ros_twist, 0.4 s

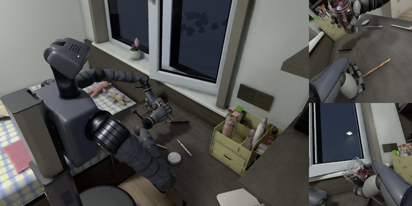R 548 -60 137, 85 39 -35, 52 -57 63, 37, tips 15 22 125, 20 84 128, 4 63 125, -12 76 121, -28 82 109. L 603 97 7, -10 1 -99, 7 100 0, 0, tips 18 -37 106, 19 -53 108, 7 -44 64, -10 -41 57, -22 -41 51. Base. Camera -226 -704 880, 60 55 -57, 68 -74 0

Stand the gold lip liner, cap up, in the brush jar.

right_twist: {linear: {x: -0.046, y: -0.015, z: -0.011}, angular: {x: 0.00, y: -0.02, z: -0.68}}
right_gripper: {position: 0.022}
right_thumb: {thumb_x: 0.000, thumb_y: 0.000, thumb_z: 0.000}
right_index: {index_x: 0.000, index_y: 0.000, index_z: 0.000}
right_middle: {middle_x: -0.001, middle_y: 0.000, middle_z: 0.002}
right_ring: {ring_x: 0.000, ring_y: 0.017, ring_z: 0.003}
right_little: {little_x: 0.000, little_y: 0.000, little_z: 0.000}
left_twist: {linear: {x: -0.032, y: 0.023, z: 0.167}, angular: {x: 0.08, y: -0.25, z: 0.16}}
left_gripper: {position: 0.000}
left_thumb: {thumb_x: 0.000, thumb_y: 0.000, thumb_z: 0.000}
left_index: {index_x: 0.002, index_y: 0.003, index_z: -0.001}
left_middle: {middle_x: 0.000, middle_y: -0.003, middle_z: -0.001}
left_ring: {ring_x: -0.002, ring_y: -0.002, ring_z: -0.003}
left_little: {little_x: -0.001, little_y: -0.002, little_z: -0.002}
cmd_vel: {linear: {x: 0.000, y: 0.000}, angular: {z: 0.000}}
